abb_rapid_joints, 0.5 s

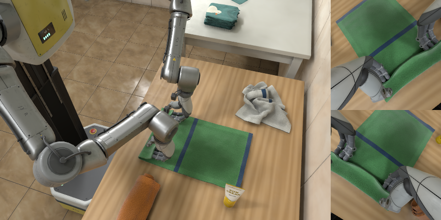R joints 46 37 -74 97 64 -75 70, 493 -111 43, -70 9 -71, 71 1 -70, 27, tips 15 29 134, 25 73 135, 6 72 135, -11 70 132. L joints 73 31 -109 92 84 -49 73, 504 68 42, -71 -1 -71, -70 9 70, 26, tips 15 -30 134, 25 -72 135, 7 -72 135, -11 -71 131. Torso joints 863. Base. Camera 742 -630 990, -22 59 -78, 95 32 -3
T_ROB_R: MoveAbsJ [46.2,37.2,-74.2,96.9,64.3,-75.3,70.0], vmax, fine, tool0;
T_ROB_R: g_MoveTo 26.9;
T_ROB_R: Set_thumb [15.1,29.5,133.6];
T_ROB_R: Set_index [24.6,73.4,134.7];
T_ROB_R: Set_middle [6.2,71.7,134.8];
T_ROB_R: Set_ring [-11.4,70.1,131.6];
T_ROB_L: MoveAbsJ [72.5,30.8,-108.7,92.1,83.6,-49.5,73.2], vmax, fine, tool0;
T_ROB_L: g_MoveTo 25.7;
T_ROB_L: Set_thumb [15.2,-29.8,133.8];
T_ROB_L: Set_index [24.7,-71.7,134.9];
T_ROB_L: Set_middle [6.8,-71.8,134.5];
T_ROB_L: Set_ring [-11.3,-70.6,131.1];
Set_torso [862.6];
Set_base [0.0,0.0,0.0];

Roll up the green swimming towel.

T_ROB_R: MoveAbsJ [46.2,37.4,-74.1,97.3,63.6,-75.0,70.2], vmax, fine, tool0;
T_ROB_R: g_MoveTo 23.9;
T_ROB_R: Set_thumb [15.1,31.1,134.6];
T_ROB_R: Set_index [24.9,71.1,134.9];
T_ROB_R: Set_middle [6.6,71.2,135.2];
T_ROB_R: Set_ring [-11.4,70.0,131.6];
T_ROB_L: MoveAbsJ [72.7,31.1,-108.8,92.6,82.6,-49.2,74.1], vmax, fine, tool0;
T_ROB_L: g_MoveTo 24.3;
T_ROB_L: Set_thumb [15.2,-30.3,134.3];
T_ROB_L: Set_index [24.6,-71.0,135.2];
T_ROB_L: Set_middle [6.6,-71.4,135.4];
T_ROB_L: Set_ring [-11.2,-71.5,130.9];
